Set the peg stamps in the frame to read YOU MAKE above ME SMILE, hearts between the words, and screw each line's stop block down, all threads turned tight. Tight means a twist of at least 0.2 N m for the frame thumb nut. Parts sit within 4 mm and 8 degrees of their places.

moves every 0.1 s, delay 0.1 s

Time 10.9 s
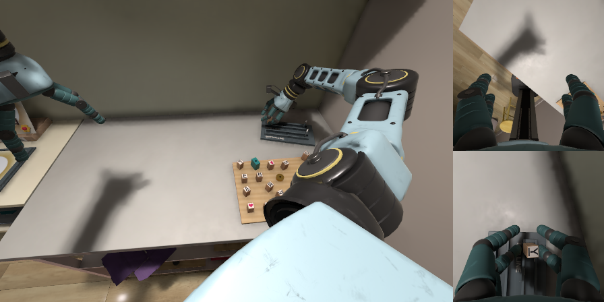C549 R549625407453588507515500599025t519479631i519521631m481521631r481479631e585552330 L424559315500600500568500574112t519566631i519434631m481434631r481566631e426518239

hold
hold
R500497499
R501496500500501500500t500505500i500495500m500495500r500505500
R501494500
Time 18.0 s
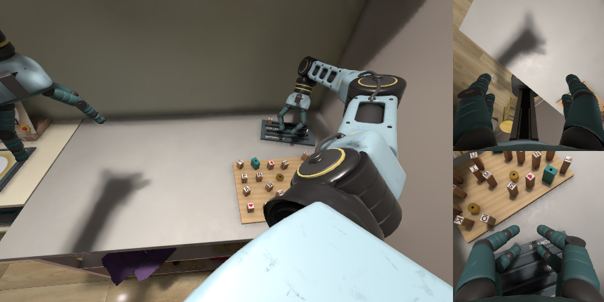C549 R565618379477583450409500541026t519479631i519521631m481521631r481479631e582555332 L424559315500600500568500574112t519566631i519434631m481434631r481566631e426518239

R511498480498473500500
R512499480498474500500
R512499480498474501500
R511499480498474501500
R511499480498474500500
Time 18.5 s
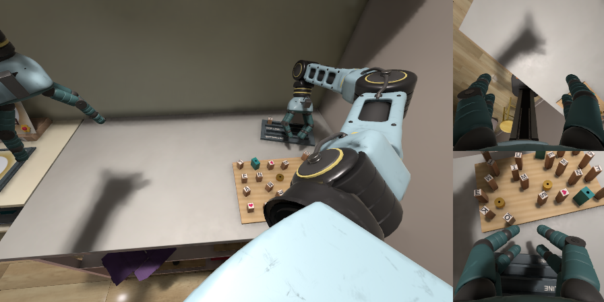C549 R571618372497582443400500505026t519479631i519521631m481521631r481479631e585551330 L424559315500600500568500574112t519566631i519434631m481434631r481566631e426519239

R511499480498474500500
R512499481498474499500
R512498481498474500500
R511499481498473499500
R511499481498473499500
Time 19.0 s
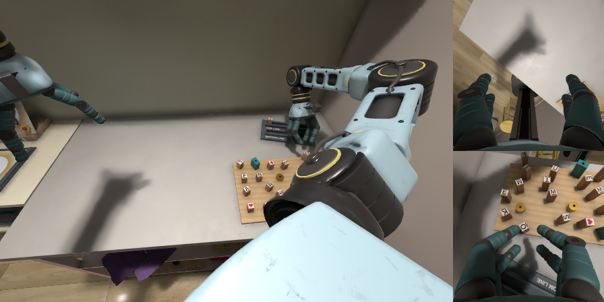C549 R576618365519580444405500468026t519479631i519521631m481521631r481479631e587545327 L424559315500600500568500574112t519566631i519434631m481434631r481566631e426519239

R511499482498474499500
R511499482498474499500
R510500483498475499500
R509501484498476499500
R507504488499482500500
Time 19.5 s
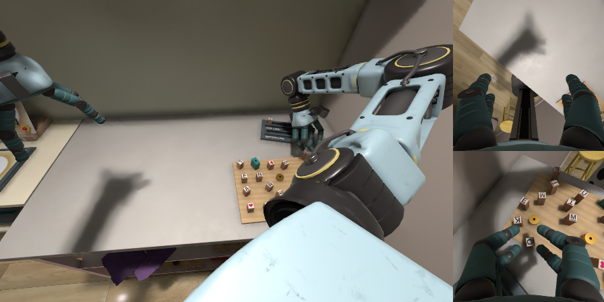C549 R580618358539579453423500436026t519479631i519521631m481521631r481479631e590539324 L424559315500600500568500574112t519566631i519434631m481434631r481566631e426519239

R504506492499488500500
R502505496
hold
hold
hold
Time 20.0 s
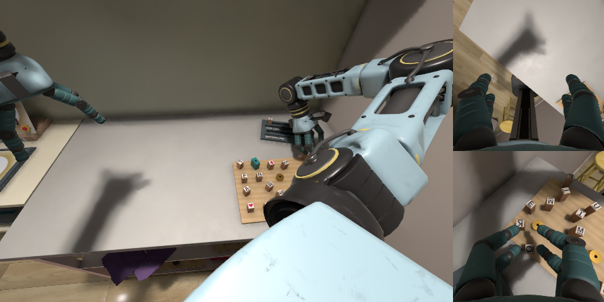C549 R582620357544578456430500429026t519479631i519521631m481521631r481479631e590537323 L424559315500600500568500574112t519566631i519434631m481434631r481566631e426519239

hold
R499501497500501500500
R498503497501502500500
R498506497
R499508497
R500511498
R500512498t500505500i500495500m500495500r500505500
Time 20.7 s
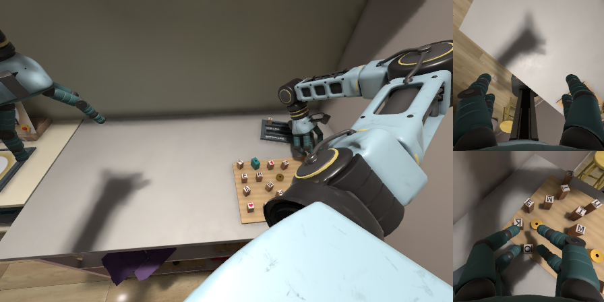C549 R581622356543579456429500430026t519479631i519521631m481521631r481479631e590538324 L424559315500600500568500574112t519566631i519434631m481434631r481566631e426519239

R500510499500500500500
R500507499t500505500i500495500m500495500r500505500
R500504499t500503499i500496499m500496499r500505499
Rt500506498i500491497m500491497r500509497
Rt500508497i500488495m500487495r500513495
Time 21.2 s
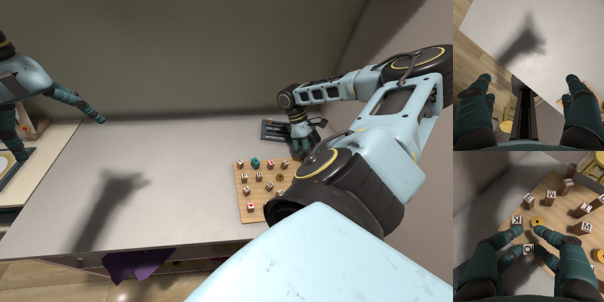C549 R581626356543578456429500430013t519485631i519515631m481516631r481484631e589540325 L424559315500600500568500574112t519566631i519434631m481434631r481566631e426519239

R500498499i500490496
R499493500500499500500t500496502i500506503m500500501r500500501
R497485505500497500500i500509504
R492473518500492500500
R486464532500487500500
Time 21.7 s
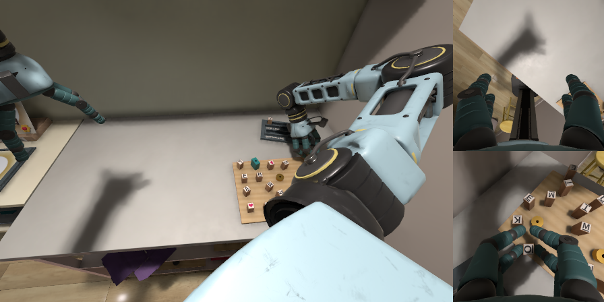C549 R581623357544578457430500428010t519486631i519513630m481516632r481484632e589540325 L424559315500600500568500574112t519566631i519434631m481434631r481566631e426519239

R480467545500483500500r500502499
R476475553500481500500m500498499
R476486555500480500500m500497499
R477494553500481500500r500502499e470547525
R476498552501481499500e463538525
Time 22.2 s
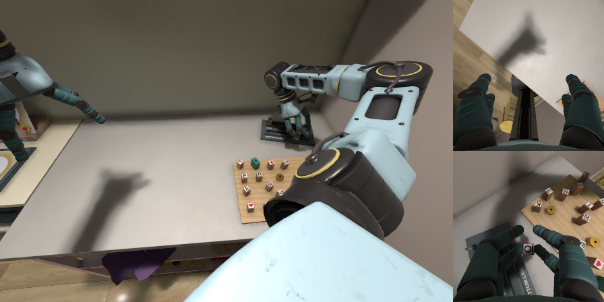C549 R573613377553579468449499414013t519485631i519515631m481516632r481484632e582554332 L424559315500600500568500574112t519566631i519434631m481434631r481566631e426518239

R474498555501480499500m500497499r500503499e453529527
R473497557501479499500
R474497555501479499500
R479498543502482499500m500497499
R486499528502487499500
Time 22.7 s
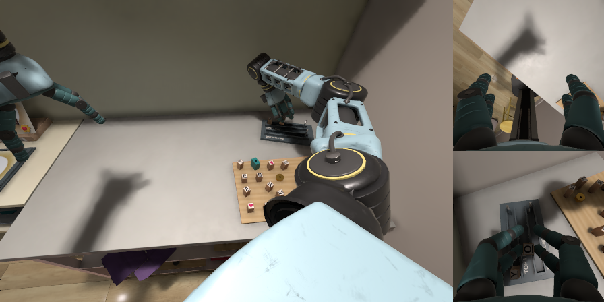C549 R563613399559579482473498404013t519485631i519515631m481516631r481484631e564563341 L424559315500600500568500574112t519566631i519434631m481434631r481566631e426518239

R493499514m500496499r500504499
R498499505501496499500
R499500501
hold
hold
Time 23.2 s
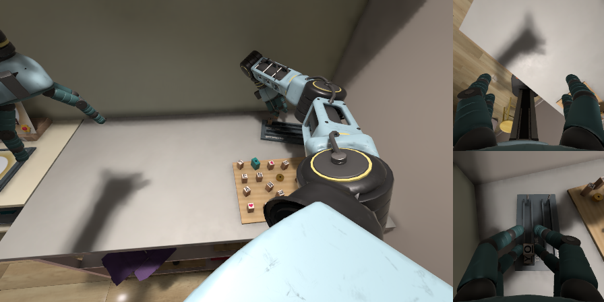C549 R561613405561578488482500402013t519485631i519515631m481515631r481484631e560564342 L425559314500600500568500574112t519566631i519434631m481434631r481566631e426518239

Rm500496498
Rr500504498
hold
R500501498r500505498
R500506498
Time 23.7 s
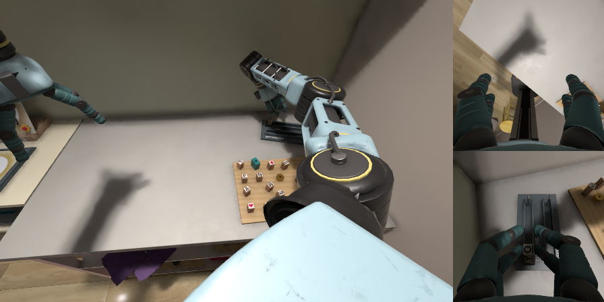C549 R561614405561578489482500402013t519485631i519515631m481515631r481484631e560564342 L425559314500600500568500574112t519566631i519434631m481434631r481566631e426518239

R500514498m500495499
R500520498r500505499
R499523498
R499521498
R498515498
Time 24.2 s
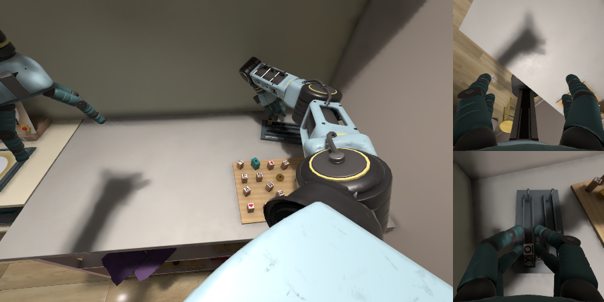C549 R561620405561578488482500402013t519485631i519515631m481515631r481485631e558566342 L425559314500600500568500574112t519566631i519434631m481434631r481566631e426518239

R497509499
R497504499
R497502499t500494500i500506500m500502499r500498499
Rm500503499r500497499
Rt500495500m500504499r500497499
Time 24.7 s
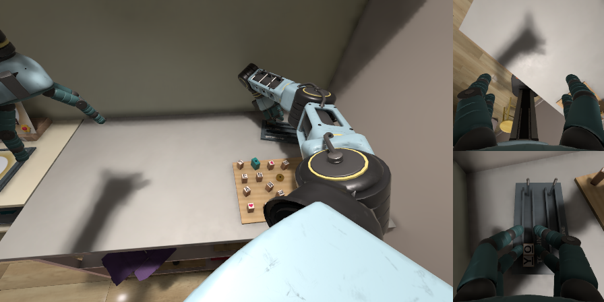C549 R560624406561578488482500402019t519482631i519518631m481516631r481484631e557567342 L425559314500600500568500574112t519566631i519434631m481434631r481566631e426518239

R500499498r500497500
Rm500503501r500497501
hold
hold
Rr500499500
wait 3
R500497497 L500498498
R500492497e500492500 L500493498e502495502
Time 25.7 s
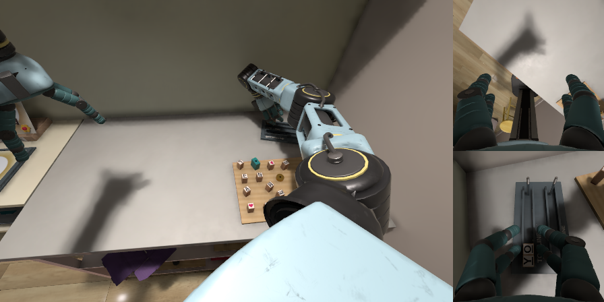C549 R559624406561578489482500402025t519479631i519521631m481521631r481479631e557567342 L425559314500600500568500574112t519566631i519434631m481434631r481566631e426518239

R500484498e499484500 L500485498e502487502
R500475498e499477501 L501476498e502479503
R500467498e499473500 L501468497e504475504
R500467498e499473500 L500468497e504474504
R500470498e498474500 L500470498e503475503
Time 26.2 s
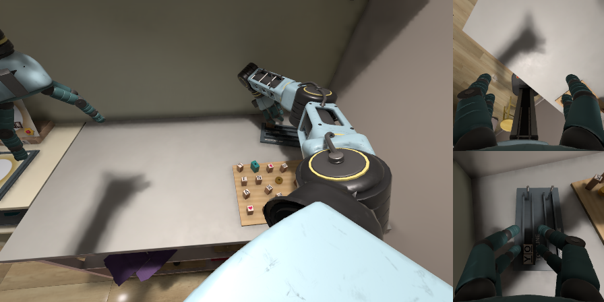C549 R559623405561578489482500402025t519479631i519521631m481521631r481479631e558565342 L425557314500600500568500574112t519566631i519434631m481434631r481566631e427517239

R500472498e498474500 L500472498e502475503
R500473498e497474500 L500474498e501475503
R500473498e497474500 L500474498e501475502
R501472498e497473500 L500473498e501475502
R500473498e497473500 L501474498e501474502
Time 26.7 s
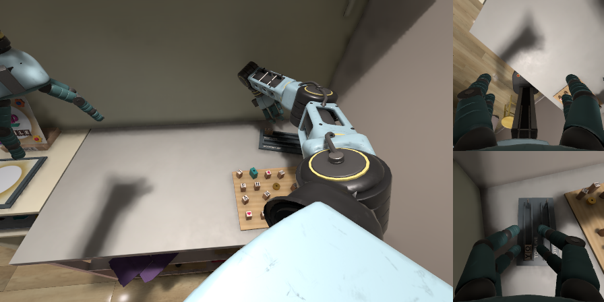C549 R559622405561578489482500402025t519479631i519521631m481521631r481479631e558565342 L425557314500600500568500574112t519566631i519434631m481434631r481566631e427517239

R500478498e496475500 L501479498e499475501
R500486498 L501487497
hold
hold
L500498498
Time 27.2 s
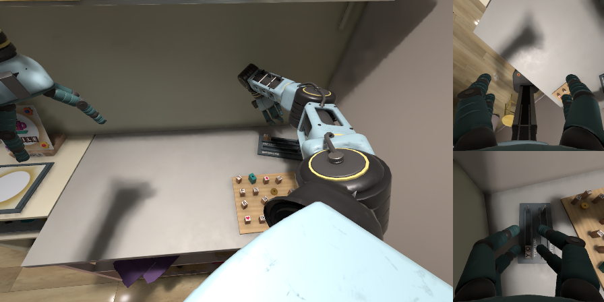C549 R560624405561578489482500402025t519479631i519521631m481521631r481479631e557567342 L425559314500600500568500574112t519566631i519434631m481434631r481566631e426518239

hold
hold
L500499498
R501499494
R502501486501500500500
R504504473t500503499i500497499m500496499r500503499
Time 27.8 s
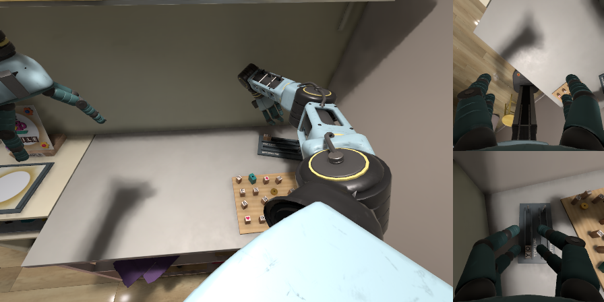C549 R560624405561578489482500402025t519479631i519521631m481521631r481479631e559567342 L425559315500600500568500574112t519566631i519434631m481434631r481566631e426518239

R506508456501501500500t500506498i500492497m500491497r500508497
R508510443t500502499i500498499m500497499r500502499
R509512434t500499501i500501501m500502501r500499501
R509512430499502501500
R509513428i500502501
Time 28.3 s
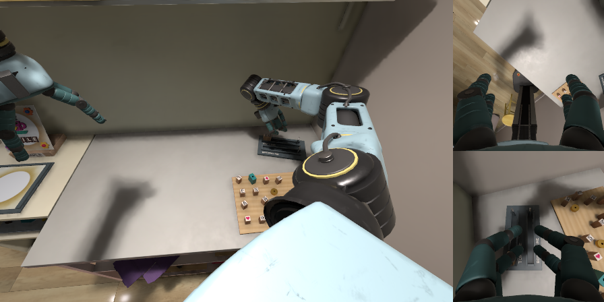C549 R562628386562578490482502402020t519481631i519518630m481518631r481482630e577560335 L425558315500600500568500574112t519566631i519434631m481434631r481566631e426518239

R509513428m500501500
R509513429498503500500
R509513429
R509513429
R510513429499502501500
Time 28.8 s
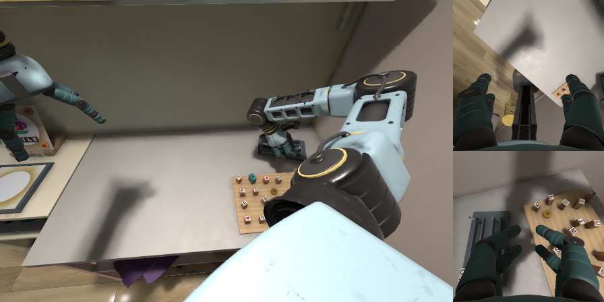C549 R565634359561578489480502402022t519481631i519519631m481519631r481481631e587550328 L425559315500600500568500574112t519566631i519434631m481434631r481566631e426519239

R509514429499502501500
R509514429
R509514429499502500500
R509513432
R508513436499502501500
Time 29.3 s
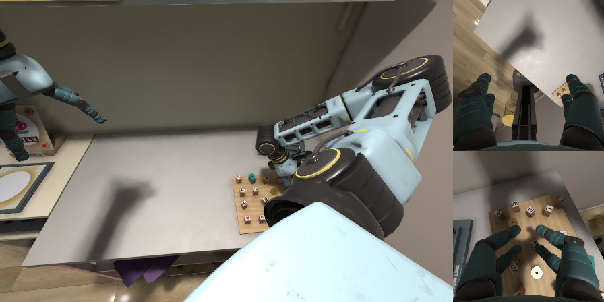C549 R569640331561578488479501402022t519481631i519519631m481519631r481481631e590544325 L425559315500600500568500574112t519566631i519434631m481434631r481566631e426519239

R507512447499502501500
R505511463
R503509479
R501505490
hold
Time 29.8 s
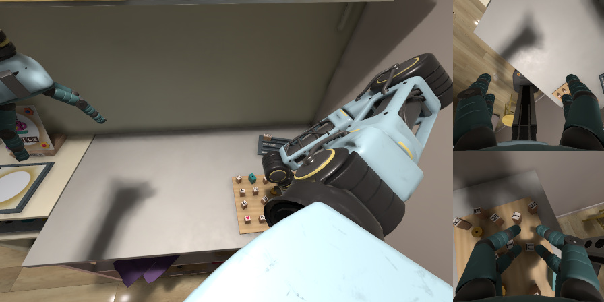C549 R571645315560579487477501403022t519481631i519519631m481519631r481481631e589545326 L425559315500600500568500574112t519566631i519434631m481434631r481566631e426519240

hold
hold
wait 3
R500500500
hold
hold
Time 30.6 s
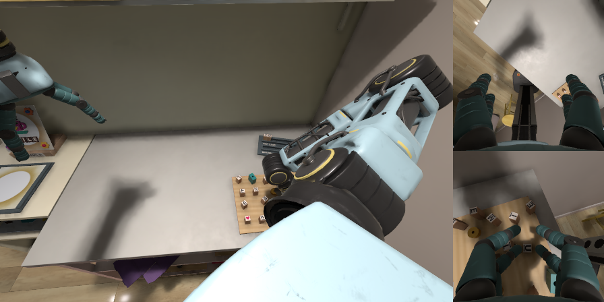C549 R571645314560579486477500403022t519481631i519519631m481519631r481481631e589545326 L425559315500600500568500574112t519566631i519434631m481434631r481566631e426519239

hold
R500505499
R500510499
R500514499
R500514499t500504500i500496500m500496500r500504500
R500511499t500504499i500495499m500495499r500505499
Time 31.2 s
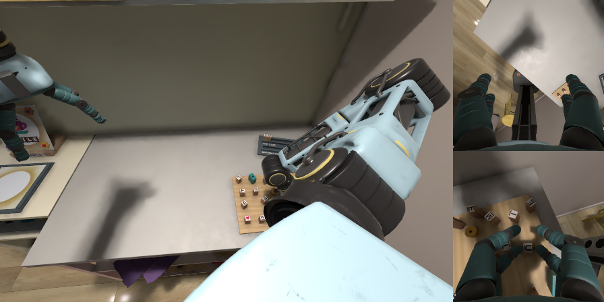C549 R571648315560579486477500403022t519481631i519519631m481519631r481481631e588548327 L425559315500600500568500574112t519566631i519434631m481434631r481566631e426519239

R500507499t500503500i500496500m500496500r500504500
R500504499t500503499i500496499m500496499r500504499
Rt500506498i500493497m500492497r500509497
R500500499500501500500t500508497i500489496m500488495r500513495
R500498499t500498501i500502501m500500501r500501500
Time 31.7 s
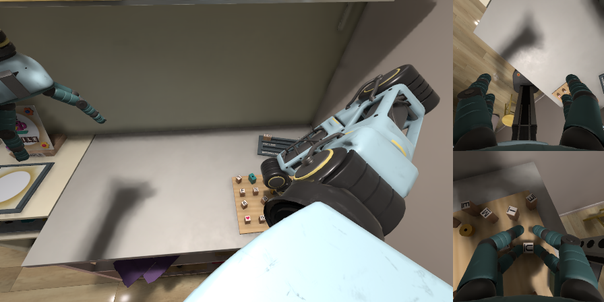C549 R571651315560579486477500403006t519488630i519511629m481515630r481485631e588550328 L425559315500600500568500574112t519566631i519434631m481434631r481566631e426519239

R500493499500502500500m500500501
R500485501500504500500i500507503
R499474506500510500500e509480489
R499466513500516500500m500498500
R498469518500522500500r500502500
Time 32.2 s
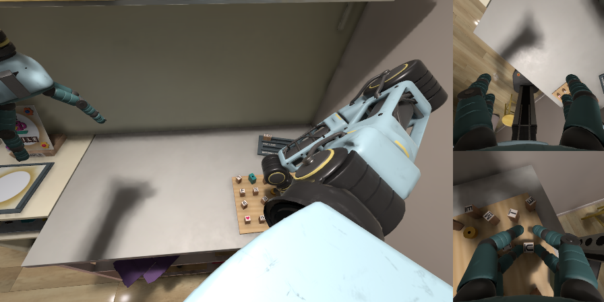C549 R571646316559579482470500405013t519485631i519514631m481516632r481484631e590544325 L425559315500600500568500574112t519566631i519434631m481434631r481566631e426519239

R498477522500525500500m500497499
R498487524500527500500
R498494525500527499500r500503500
R497497526500526500500
R497499525500526500500m500497499r500503499
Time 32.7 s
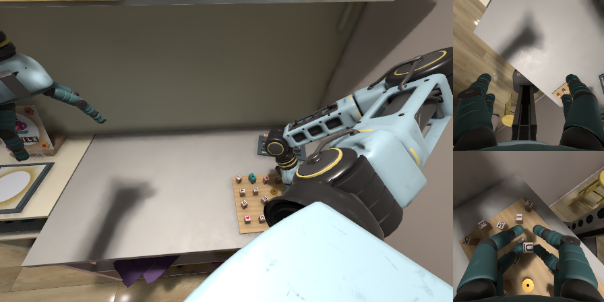C549 R570639325549578462439500421013t519485631i519515631m481516631r481484632e591541323 L425559315500600500568500574112t519566631i519434631m481434631r481566631e426519239

R497499525501526500500
R497499525501526500500r500503498
R497499525501526500500r500504498
R497499525501527500500
R497500526500527500500
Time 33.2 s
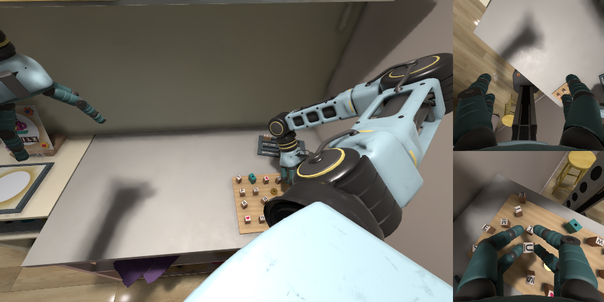C549 R568638335532578447415500448013t519485631i519515631m481516631r481484631e591544324 L424559315500600500568500574112t519566631i519434631m481434631r481566631e426518239

R497500526500526500500m500496499
R498499526501526500500
R497499525501526500500m500496498
R498499525501526500500r500504499
R497499525500526500500
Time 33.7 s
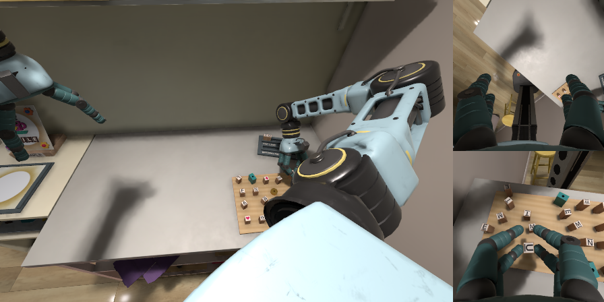C549 R567638346511578439401500483013t519485631i519515631m481516631r481485631e589548326 L424559315500600500568500574112t519566631i519434631m481434631r481566631e426518239

R497499526501526500500
R497499526501526500500m500496499
R497499526501527500500
R497500526500527500500m500495499
R497499526500526500500r500505499
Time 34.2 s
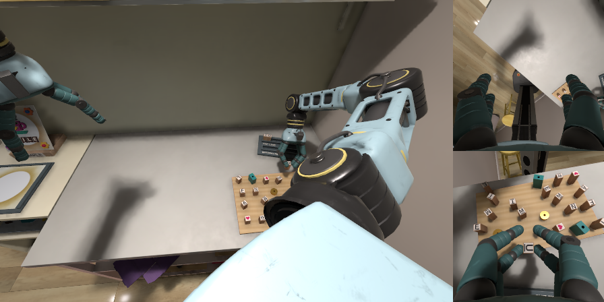C549 R565638357488578439402501520013t519485631i519515631m481516631r481485631e586552329 L424559315500600500568500574112t519566631i519434631m481434631r481566631e426518239

R497500526501526500500
R497499526501526500500r500505498
R498499526501527500500
R498499526501527500500r500505498
R498499526501526500500
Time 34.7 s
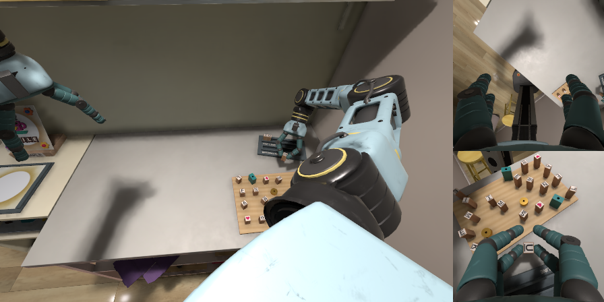C549 R563638368467578447416501554013t519485631i519515631m481515631r481485631e583557331 L424559315500600500568500574112t519566631i519434631m481434631r481566631e426518239

R497499527500526500500
R497499527500526500500r500505498
R497499526500527500500
R498499526501527500500m500494498
R498499526501527500500r500506498
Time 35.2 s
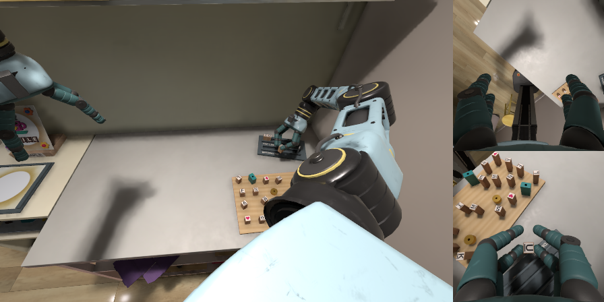C549 R562639380450578463441501581013t519485631i519515631m481515631r481485631e581561332 L424559315500600500568500574112t519566631i519434631m481434631r481566631e426518239

R498499526501526500500
R498499526500526500500
R498499527500527500500
R498499527501527499500
R498499527501527500500
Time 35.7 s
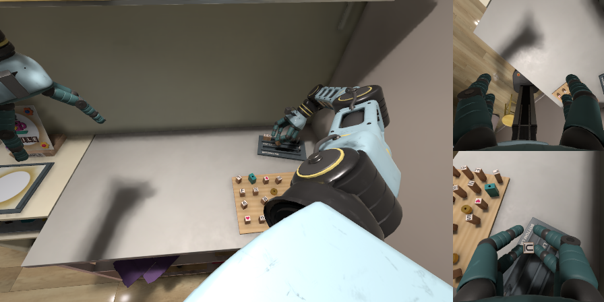C549 R561639392440578483475501597013t519485631i519515631m481515631r481485631e580562333 L424559315500600500568500574112t519566631i519434631m481434631r481566631e426518239

R498499527501526500500
R498499525501526500500
R499500521500523500500
R499500515501519500500
R500500509501513500500m500493498
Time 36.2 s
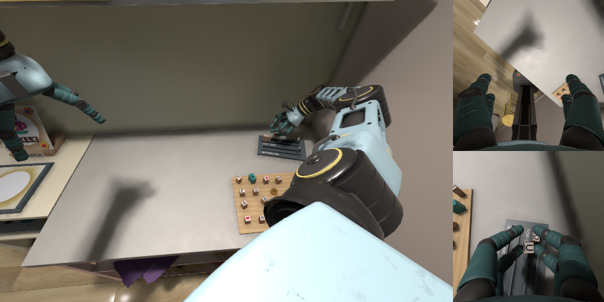C549 R560639403438578505510501600013t519485631i519515631m481515631r481485631e581562332 L424559315500600500568500574112t519566631i519434631m481434631r481566631e426518239

Rr500506499
R500499500
hold
R499499498500500500500r500507498
hold
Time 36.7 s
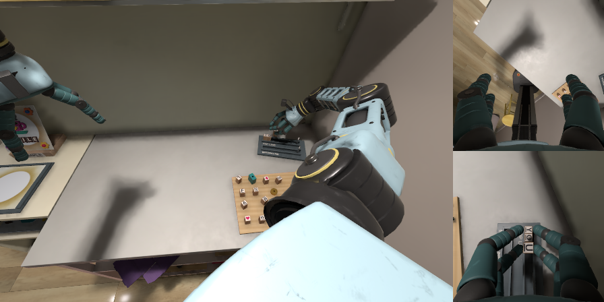C549 R560639406439578511518501598013t519485631i519515631m481515631r481485632e582561332 L424559315500600500568500574112t519566631i519434631m481434631r481566631e426518239

hold
Rr500507497
hold
R500498498m500494497
R500498497
hold
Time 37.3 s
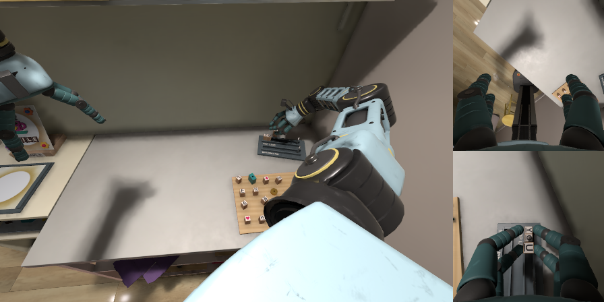C549 R560639406439578511518501598013t519485631i519515631m481515631r481485631e582561332 L424559315500600500568500574112t519566631i519434631m481434631r481566631e426518239

R500498497
Rm500493498
hold
hold
R499508498
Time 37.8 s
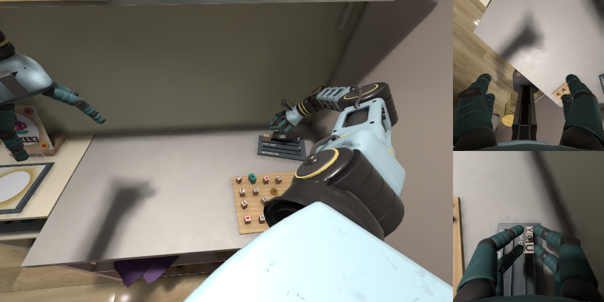C549 R560639405439578511518501598013t519485631i519515631m481515631r481485631e582560332 L424559315500600500568500574112t519566631i519434631m481434631r481566631e426518239

R497517499r500507497
R496523499
R497523498e488527502
R498519498r500507498e489525500
R500515497t500494500i500506500m500499499r500500499
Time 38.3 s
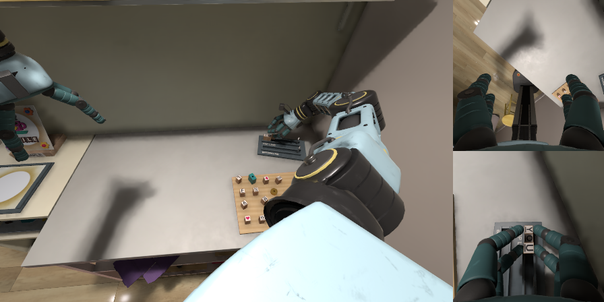C549 R559646406439578510518501598013t519485631i519515631m481515631r481485631e578568333 L424559315500600500568500574112t519566631i519434631m481434631r481566631e426518239

R501510497m500500499r500499499
Ri500505500m500501499r500498499
Rm500502499r500498499
R500500498m500502499r500498499
Rm500503501r500497501
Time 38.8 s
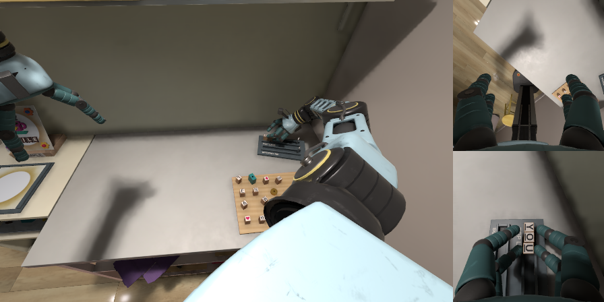C549 R559650406439578511518501598025t519479631i519521631m481517630r481483630e576572333 L424559315500600500568500574112t519566631i519434631m481434631r481566631e426518239

Rm500503501r500497501
Rm500503501
hold
R499495497
R499489497501498500500
R499483495501494499500
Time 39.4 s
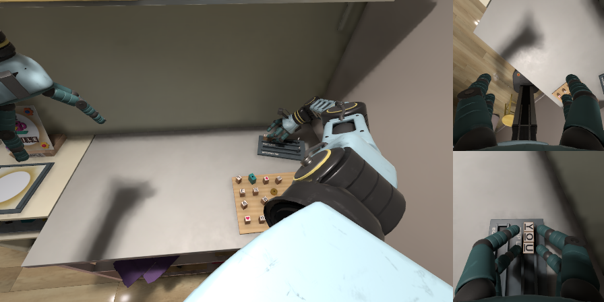C549 R559650406439578511518501598025t519479631i519521631m481521631r481480631e577571333 L424559315500600500568500574112t519566631i519434631m481434631r481566631e426518239

R498480491500487499500
R496482484500481498500
R494488478500477498500
R492494473500475498500
R492497471500474498500
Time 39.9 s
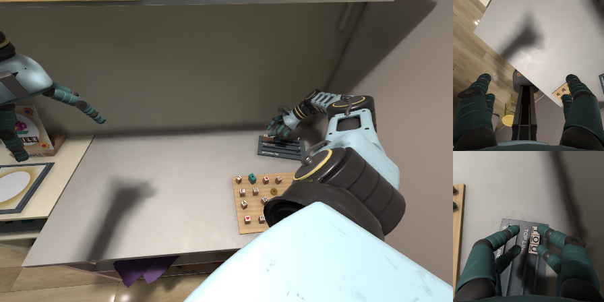C549 R558644401440580498497500600025t519479631i519521631m481521631r481480631e578567333 L424559315500600500568500574112t519566631i519434631m481434631r481566631e426518239

R492498470500474498500
R492499469500474498500
R492499469500475498500
R492498469501475498500
R492498469501475498500
